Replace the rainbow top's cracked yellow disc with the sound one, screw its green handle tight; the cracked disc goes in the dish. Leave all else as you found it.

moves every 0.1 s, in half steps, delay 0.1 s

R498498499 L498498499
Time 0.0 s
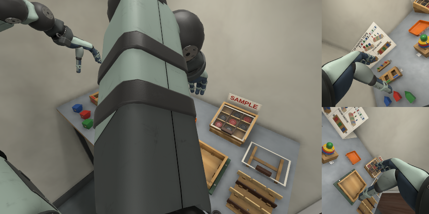C540 R516561329500600500553500585080t513490603i518589604m503590605r489590602e496532247 L430563387500600501446501416080t513510603i518411604m503411605r489410602e356529343

R498494499 L498496499
R498484499e501486502 L498486499e502486501
R498470499e502470501 L498470499e501470502
R498458499e501460502 L497458497e502460501
R499450496e495456505 L497450497e506458498
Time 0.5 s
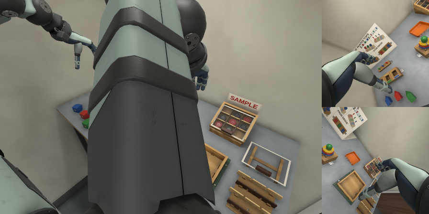C540 R516557329500600500553500585080t513490603i518589604m503590605r489590602e496529247 L430558387500600501446501416080t513510603i518411604m503411605r489410602e356525343

R498450499e495456505 L499450498e507458496
R498456499e499458504 L500456500e504460499
R498460499e501460502 L498460499e501460502
R498458499e501460502 L498458499e502460501
R498458499e501460502 L498458499e502460501
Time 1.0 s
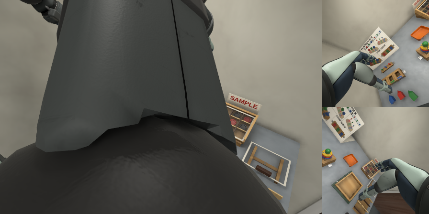C540 R516544329500600500553500585080t513490603i518589604m503590605r489590602e495517248 L430546387500600501446501416080t513510603i518411604m503411605r489410602e357514342

R498460499e501460502 L498460499e501460502
R499458498e501460502 L498458499e502460501
R499458498e502460501 L498460499e502460501
R498460499e502460501 L499460496e501460504
R497464497e504462501 L498464499e500462506
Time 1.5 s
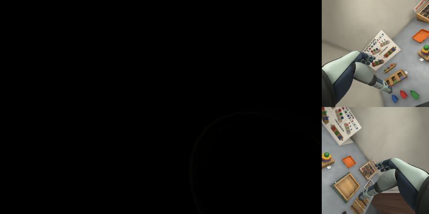C540 R516533329500600500553500585080t513490603i518589604m503590605r489590602e495506248 L430535387500600501446501416080t513510603i518411604m503411605r489410602e357502342

R497474497e508470498 L498476499e498468507
L498490499
hold
hold
hold
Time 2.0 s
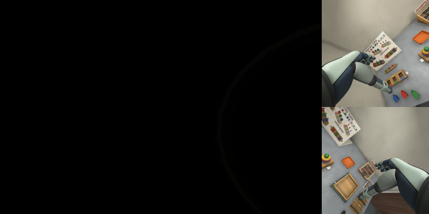C540 R516529329500600500553500585080t513490603i518589604m503590605r489590602e497500247 L430531387500600501446501416080t513510603i518411604m503411605r489410602e356496343

hold
hold
B502494500
B505484500
B508473500
B511464499
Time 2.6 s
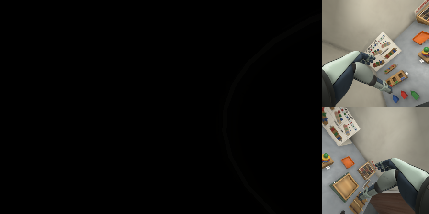C540 R517528328501600500553500585080t513490603i518589604m503590605r489590602e499500246 L431531387501600501446501416080t513510603i518411604m503411605r489410602e360496342

B513455499
B515449499
R499498496 B516444500
B517443500
B517443499
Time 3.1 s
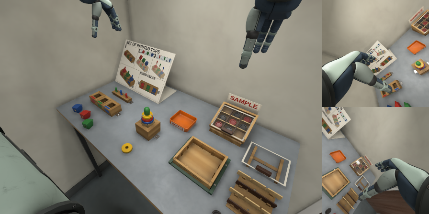C540 R545529320500600500554500584080t513490603i518589604m503590605r489590602e525500239 L458531379500600501446501416080t513510603i518411604m503411605r489410602e385496335

B516445499
B515450499
B513457500
B510465500
B507474500
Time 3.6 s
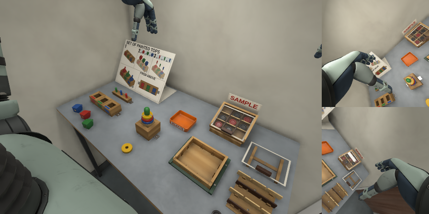C540 R574529311500600500554500584080t513490603i518589604m503590605r489590602e553500230 L489530370500600501446501416080t513510603i518411604m503411605r489410602e414496327

B504485500
hold
hold
hold
hold
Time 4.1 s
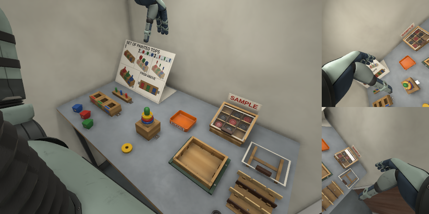C540 R580529310500600500554500584080t513490603i518589604m503590605r489590602e560499228 L494530368500600501446501416080t513510603i518411604m503411605r489410602e421496325

hold
hold
hold
hold
hold
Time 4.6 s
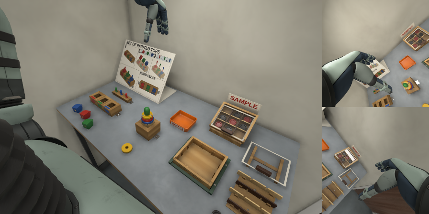C540 R581529310500600500554500584080t513490603i518589604m503590605r489590602e561500228 L495531368500600501446501416080t513510603i518411604m503411605r489410602e421496325

hold
Rr500496501
Ri501500500m501500500r500476499
R499500498i502500500r501449481
Rm502500500r502450459
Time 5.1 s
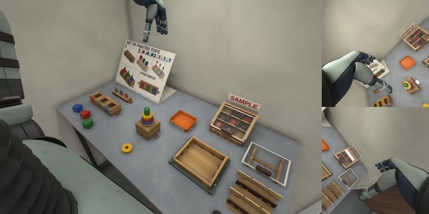C540 R580529310500600500554500584080t513490603i518589604m503590605r489582603e561500228 L494531368500600501446501416080t513510603i518411604m503411605r489410602e421496325

Rr503472459
Rr502493472
hold
Rr500500495
R496504499500498500500r500500498 L498506499500502500500t500498501i500502501m500503500r500503500
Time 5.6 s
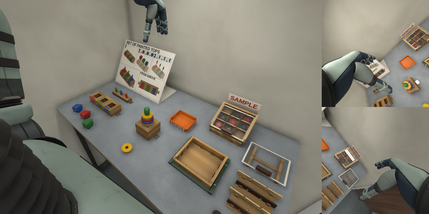C540 R580529310500600500554500584080t513489603i520589604m505590605r492534558e561500228 L494531368500600501446501416080t513510603i518411604m503411605r489410602e421496325

R489516505500492500500 L494522500500510500500t500494501i500506501m500506500r500506500
R480534511500484500500 L490540503500520500500t500491501i500509501m500509500r500509500
R470554518500476500500 L485556506500528500500t500490500i500510500m500510500r500510500
R465568524500470500500 L483568507499532498500t500489500i500510500m500511500r500511500
R462574527500468500500 L483572507499534498500i500506500m500507500r500506500
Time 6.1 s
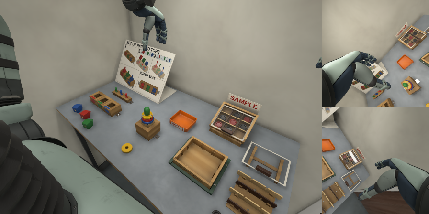C540 R577536312500600500544500590080t513489603i520589604m505590605r492534556e565503227 L493539369500600501435500424069t513501605i518421605m503419605r490419602e415500330

R462576527500468500500 L485572506500534500500t500487500i500507500m500504500r500506500
R461576525500466500500 L485574506500534500500t500499500i500500499m500501500r500501500
R461576525500466500500 L485574504499534498500t500498500i500502500m500503500r500503500
R461576525501466502500 L483572505499534498500t501487499i500508500m500505500r500503500
R462578527502470501500 L483570507500534500500t499500500i500501500m500501500r500501500
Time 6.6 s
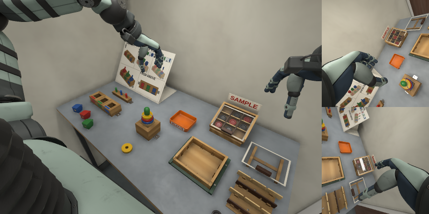C540 R566558320501600499513501599080t513489603i520589604m505590605r492534556e574511229 L489559371500600501414501449052t513492605i518428605m503427605r490427602e402513340

R460580527502480499500 L483572507500534500500t500502500i500501500m500501500r500501500e481550528
R460582527500490500500e505510544 L485572504500534500500i500497500
R458582528 L485574504500534500500
R458580528 L483574507500534500500
R463574524 L485572506499534498500t500501500
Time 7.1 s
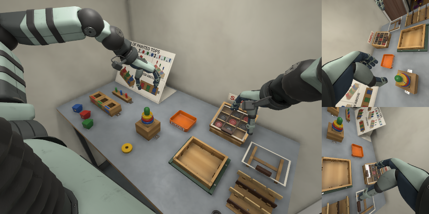C540 R555580328500600499497501600080t513489603i520589604m505590605r492534556e577516240 L485580374500600501402500480048t513490605i518430605m503429605r490429602e397526346

R470560518 L490572503499534498500
R478542512 L494572500500534500500
R489524505 L495568497500532500500
R496508499 L497558497502528499500
L499548496502522499500
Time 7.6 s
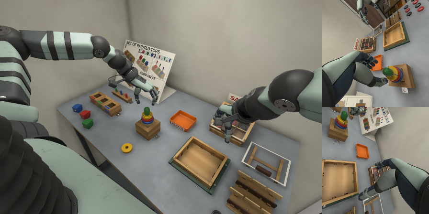C540 R548595333500600500497500600080t513489603i520589604m505590605r492534556e576519251 L483600375501600500401501512049t513491605i518430605m503430605r490429602e398534351

L499536496500516500500
L499522498500522500500
L499510498500544500500
L499502498500558500500
L501498498500554500500e557492514
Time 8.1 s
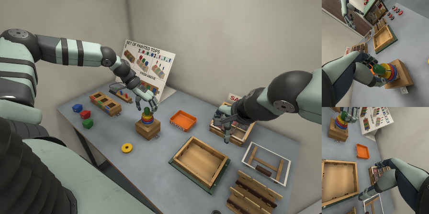C540 R548595333500600500497500600080t513489603i520589604m505590605r492534556e576519251 L482609375501600500408501539049t513491605i518430605m503430605r490429602e405535354

R501500498 L501498498500538500500
L499496498500518500500
hold
hold
hold
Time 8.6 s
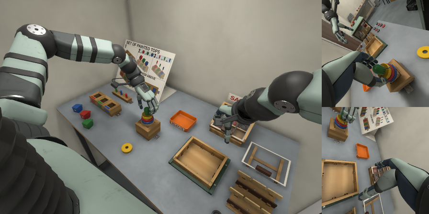C540 R548595333500600500497500600080t513489603i520589604m505590605r492534556e576519251 L483609375501600500423501564049t513491605i518430605m503430605r490429602e413533356

hold
hold
L501500496
R501498496 L500498494
hold
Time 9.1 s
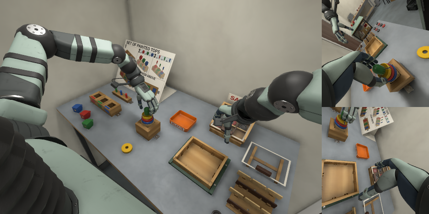C540 R548595333500600500497500600080t513489603i520589604m505590605r492534556e576519251 L483609375500600500423501564049t513491605i518430605m503430605r490429602e413533356

hold
hold
L501496498t500499500i500501500m500501500r500501500
L503496497t500496500i500505500m500505500r500505500
L503496497t500492500i500508500m500508500r500508500
L501498498500498500500t500489500i500510500m500510500r500510500
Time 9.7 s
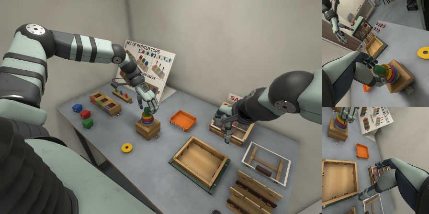C540 R548595333500600500497500600080t513489603i520589604m505590605r492534556e577519251 L483608375501600500423501564046t513490605i518431605m504431605r490431602e413533355

L499498498t500489500i500511500m500511500r500511500
L499498498500498500500i500505500m500505500r500505500
L499498498500496500500t500495499i500503499m500502499r500505500
Lt501488497i500508498m500504499r500506500
L499498496502498499500t501487496i500510498m500505499
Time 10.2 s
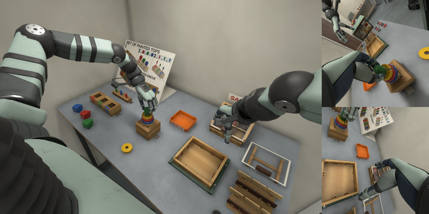C540 R548595333500600500497500600080t513489603i520589604m505590605r492534556e577519251 L483608375500600500421501562023t513478605i518442605m504443605r490443602e413533355

L499498496502498499500t501491497i500508498m500503499
L499498498500498500500t501490497i499508498m500503499
L499498498500494500500t501489497i499509498
L499498498500484500500t501487496m500504499r500501500
L499498496500472500500t501486496i500510497
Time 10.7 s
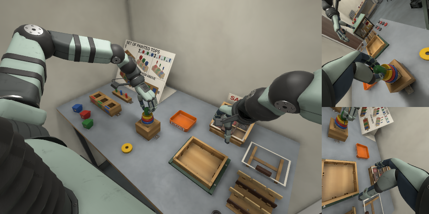C540 R548595333500600500497500600080t513489603i520589604m505590605r492534556e577519251 L483608375501600500420501559019t513477604i518444605m503445605r490448602e411534355

L499498496500456500500t502485496m500505499r500502500
L499498498500440500500i499511497
L499498498500420500500
L499498498501404502500t505484495
L499500498501394502500
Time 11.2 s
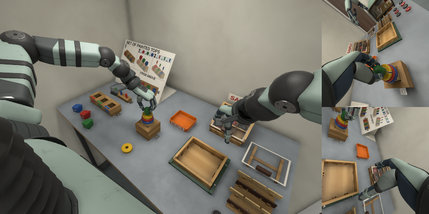C540 R548595333500600500497500600080t513489603i520589604m505590605r492534556e577519251 L483608375501600500401501514018t511476604i518445605m503445605r490450602e399537352

L499500498501392502500t505482494i499512496m501505498e504492499
L499500498502398501500t505481494i499513496m501506498
L501500498502406501500t504481494
L501500498500410500500
L500500500500410500500
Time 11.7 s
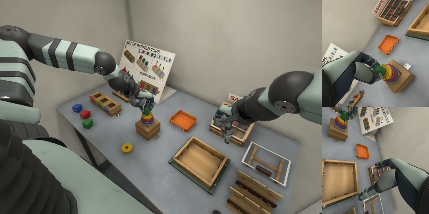C540 R548595333500600500497500600080t513489603i520589604m505590605r492534556e576519251 L483608375500600501432500427018t513476604i518445605m503446605r490450602e404532352

L500500500501410502500
L501500498501404502500e652452478
L499500498500396500500e659450454
L499500498501392502500e652458435
L498500499501390502500e638478428
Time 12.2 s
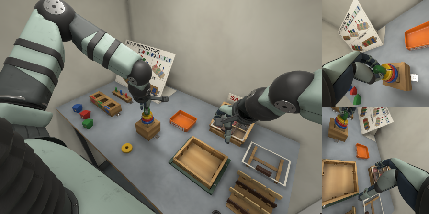C540 R548595333500600500497500600080t513489603i520589604m505590605r492534556e576519251 L483608375500600500514500401018t512476604i518445605m504446605r490450602e441517347

L498500499500390500500e615504441
L498498499500390500500e596526458
L498498499501392502500e580544475
L496498499501392502500e569556486
L498498499500390500500e558562493
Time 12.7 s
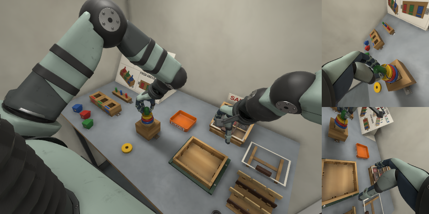C540 R548595333500600500497500600080t513489603i520589604m505590605r492534556e576519251 L483608375499600500593501463018t512476604i518445605m504446605r490450602e470519333

L497498497500392500500e548566500
L497498497500392500500e528564513
L497498497500392500500e503554528
R496498499 L495498497500392500500e474534544
L495500497500392500500e443514559
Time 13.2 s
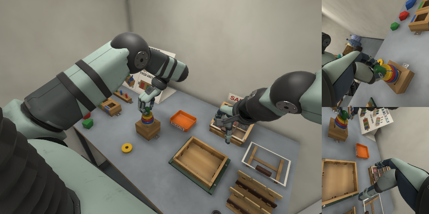C540 R548595333500600500497500600080t513489603i520589604m505590605r492534556e576519251 L484608375500600500579501562018t513476604i518445605m504446605r490450602e479534336

L495500497500396500500e418502567
L495498497500406500500e407502564
L495498497500442500500
L497498497500480500500
hold
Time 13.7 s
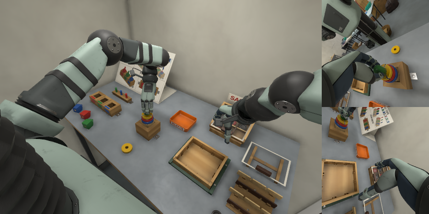C540 R548595333500600500497500600080t513489603i520589604m505590605r492534556e576519251 L483608375500600499505501600018t513476604i518444605m504446605r490450602e460535350

hold
hold
hold
L495498495
L495498495
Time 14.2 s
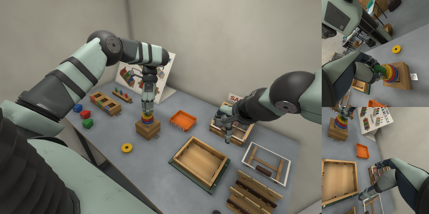C540 R548595333500600500497500600080t513489603i520589604m505590605r492534556e576519251 L484608375500600499504501600018t513476604i518444605m504446605r490450602e460536351

hold
Lt504482494m500506497
hold
hold
hold
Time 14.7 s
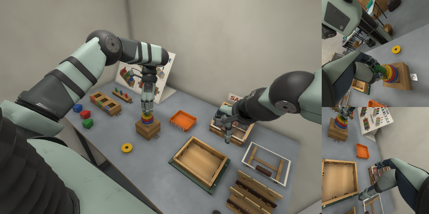C540 R548595333500600500497500600080t513489603i520589604m505590605r492534556e576519251 L483608375500600499504501600018t513476604i518444605m503446605r490450602e459535351

Le512508497
L497498497e517512495
Lt501491498i499506498m500503499e515510496
L497498497500502500500t499500500i500499500m500499500
Lt500501500r500499500
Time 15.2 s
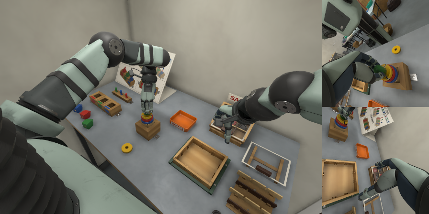C540 R548595333500600500497500600080t513489603i520589604m505590605r492534556e576519251 L483608375500600499504501600018t514476604i518444605m503446605r490450602e461537350

L497500497500502500500m500499500e496498501
L499500496500530500500t500501500i500499500m500499500r500498500
L499500496499572498500m500498500r500497500
L500498494499600498500t500505500i500495500m500494500r500494500
L501498496500608500500t500507500i500494500m500493500r500490500
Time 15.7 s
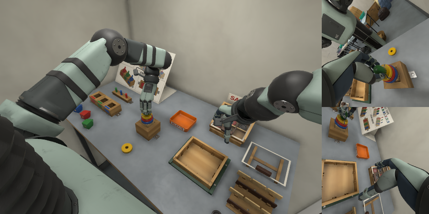C540 R548595333500600500497500600080t513489603i520589604m505590605r492534556e576519251 L483608375500600499531501595023t514479605i518442606m503444605r490448602e466533346

L499498496502608499500t499505500i500496500r500490500
L497498497499608498500
L496498499499608498500
L498500499499608498500
L499500496499608498500e494454460
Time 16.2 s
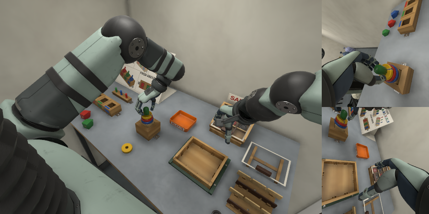C540 R548595333500600500497500600080t513489603i520589604m505590605r492534556e576519251 L483608375499600499598501521035t513484605i518437606m503437605r490437602e479523328

L497500497501608498500e468452488
L496498501502608499500e453452502
L498498501502608499500
L498498501499608498500
L499498498499608498500
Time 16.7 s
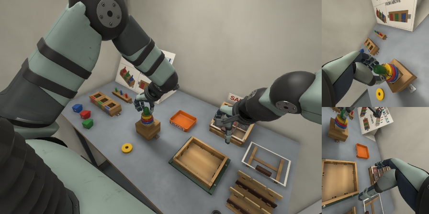C540 R548595333500600500497500600080t513489603i520589604m505590605r492534556e576519251 L483608375499600500568501427035t513484605i518437606m503437605r490437602e470509321

L498498499501608498500
L498498499499606498500
L498500501499600498500
L497500503501594498500
L494498502501592498500
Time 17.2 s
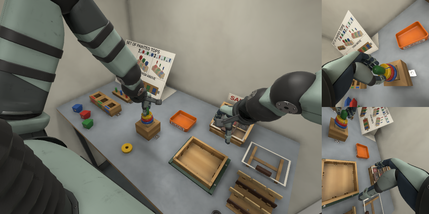C540 R548595333500600500497500600080t513489603i520589604m505590605r492534556e577519251 L483608374499600500474500403035t513484605i518437606m503437605r490437602e451500326

L496498499499594498500
L498498501499596498500
L498498501500600500500
L498500501500606500500
L498500501500610500500
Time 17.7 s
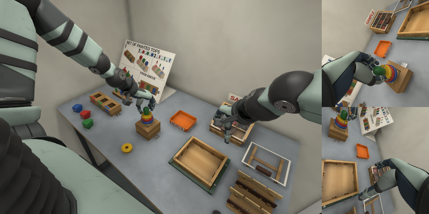C540 R548595333500600500497500600080t513489603i520589604m505590605r492534556e577519251 L483608374500600500408500461035t513484605i518437606m503437605r490437602e425506338

L498500501499610498500
L498500499499610498500
L498498499500610500500
L499498496500608500500
L501500496500608500500
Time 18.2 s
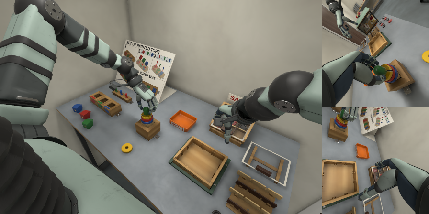C540 R548595333500600500497500600080t513489603i520589604m505590605r492534556e576519251 L483608375501600500420501560035t513484605i518437606m503437605r490437602e430517349

L499500496500608500500
L499500496500608500500
L499500496500608500500
L499500496500608500500
L499498496500606500500e584518472
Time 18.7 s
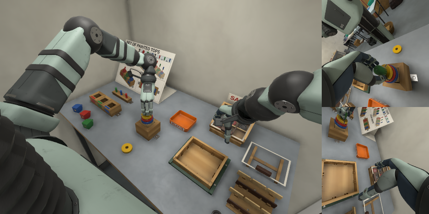C540 R548595333500600500497500600080t513489603i520589604m505590605r492534556e576519251 L483608375501600500512500599035t513484605i518437606m503437605r490437602e450529352

L499498496500600500500
L499498496500566500500
L499498496501526502500
hold
hold
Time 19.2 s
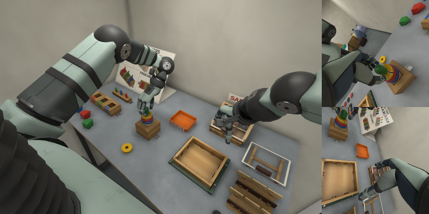C540 R548595333500600500497500600080t513489603i520589604m505590605r492534556e576519251 L483608374500600499574501567035t513484605i518437606m503437605r490437602e467531344

hold
L497500497
L497500497
L494502502
L493504504
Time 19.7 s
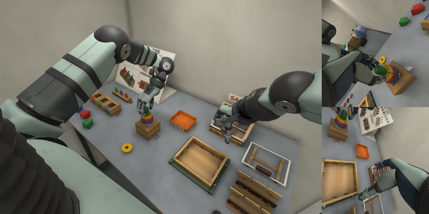C540 R548595333500600500497500600080t513489603i520589604m505590605r492534556e576519251 L483608375499600499574501568035t513484605i518437606m503437605r490437602e467531344

L492502502
hold
hold
hold
L499498498t500496500i500504500m501502500r500503500
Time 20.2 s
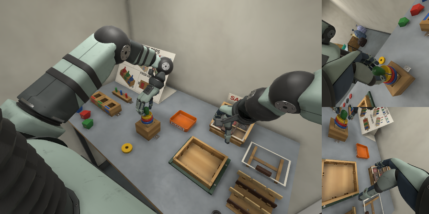C540 R548595333500600500497500600080t513489603i520589604m505590605r492534556e576519251 L482609376499600499574501568035t513484605i518437606m503437605r490437602e467532345

L501498498t500494500i500506500m501506500r500505500
L499498498499498498500t500494500i500506500m500509500r500505500
Lt500495500i500506500m500504500r500505500
L497498497500498500500t500496500i500505500m500504500r500505500
L497498497500490500500i500503499m500501500r500506500
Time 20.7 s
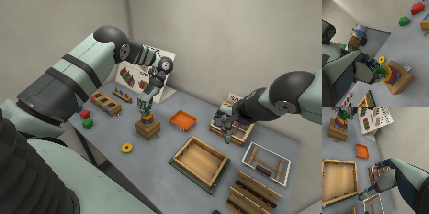C540 R548595333500600500497500600080t513489603i520589604m505590605r492534556e576519251 L483609376500600499573501568022t513479605i518444606m503443605r490443602e466532345

L497500497500454500500t501489497i499506498m500503499r500505500
L499500496500414500500t502481494i499510497m500504498
L498498499500396500500t502480493i499510497m500506498
L497498497501392502500t502480493i499511496m500508497r500502500
L499498496501392502500i499511496m501509497r500502500
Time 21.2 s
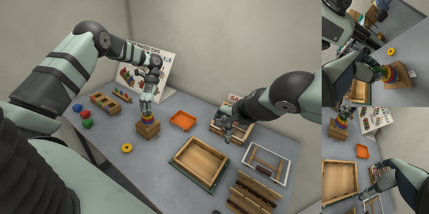C540 R548595333500600500497500600080t513489603i520589604m505590605r492534556e576519251 L483609376500600499516501599017t512475604i518446605m503443605r490449602e453530351

L501496496502392499500t502482494
L501496496502392499500
L501496498500392500500
L501496498500392500500
L501498498502392499500
